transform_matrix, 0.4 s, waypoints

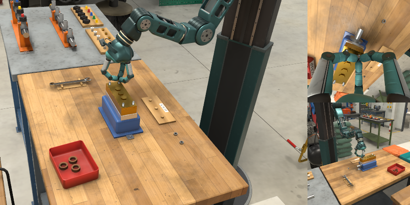R 500 -235 127, -1 0 -100, -80 60 0, 8, tips 0 -12 136, 11 6 136, -11 6 136. Base. Camera 1417 469 807, -72 -43 -55, -56 82 9
matrix: -0.603 -0.798 -0.006 0.500 -0.798 0.603 -0.003 -0.235 0.006 0.003 -1.000 0.127; gripper: 0.008; thumb: 0.000 -0.012 0.136; index: 0.011 0.006 0.136; middle: -0.011 0.006 0.136
base: 0.000 0.000 0.000

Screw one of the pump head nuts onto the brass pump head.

matrix: -0.603 -0.798 -0.007 0.500 -0.798 0.603 -0.003 -0.235 0.006 0.003 -1.000 0.124; gripper: 0.000; thumb: 0.000 -0.001 0.128; index: -0.004 -0.003 0.123; middle: 0.004 -0.004 0.122
